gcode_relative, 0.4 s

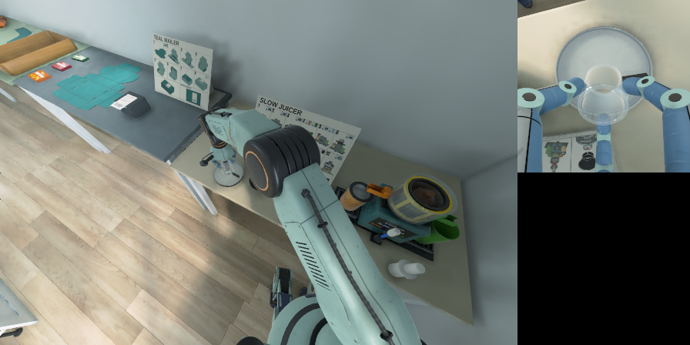R 433 465 829, 0 -1 -100, 84 54 0, 49, tips 0 -32 147, 28 16 147, -29 17 148. Base. Camera 42 226 1462, 52 12 -85, 23 -97 0

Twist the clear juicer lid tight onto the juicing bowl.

G91 G1 X0.1 Y-1.1 Z4.4 A0.0 B0.0 C0.0 S32.5
M100 (thumb) 0.0 8.3 -3.4
M100 (index) -10.2 -6.2 -3.8
M100 (middle) 11.0 -6.5 -4.6
